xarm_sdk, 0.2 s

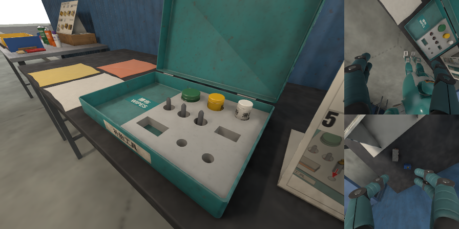R 319 -571 294, 3 -7 -100, 98 21 1, 55, tips 0 -37 145, 12 35 146, -12 36 147. L 474 233 484, 0 0 -100, 0 -100 0, 126, tips 0 75 145, 12 -74 147, -12 -74 147. Base. Head -6 34. Camera 196 -9 238, 82 -8 -56, -10 -100 0
right.set_servo_cartesian([318.7, -571.3, 294.3, 179.4, 4.5, 102.1])
right.set_gripper_position(371)
right.move_thumb(0.0, -36.7, 145.5)
right.move_index(11.5, 35.5, 146.5)
right.move_middle(-11.5, 35.5, 146.8)
left.set_servo_cartesian([473.7, 233.4, 484.1, 179.8, 0.1, 0.1])
left.set_gripper_position(850)
left.move_thumb(0.0, 75.1, 145.4)
left.move_index(11.5, -74.1, 146.5)
left.move_middle(-11.5, -74.1, 146.5)
base.move(0.0, 0.0, 0.0)
head.move(-5.7, 34.3)

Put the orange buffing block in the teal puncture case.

right.set_servo_cartesian([312.6, -582.6, 264.3, 179.1, 3.6, 100.6])
right.set_gripper_position(374)
right.move_thumb(0.0, -37.0, 145.5)
right.move_index(11.5, 35.7, 146.5)
right.move_middle(-11.5, 35.8, 146.8)
left.set_servo_cartesian([473.7, 233.4, 484.1, 179.9, 0.1, 0.1])
base.move(0.0, 0.2, 0.0)
head.move(-5.8, 34.3)
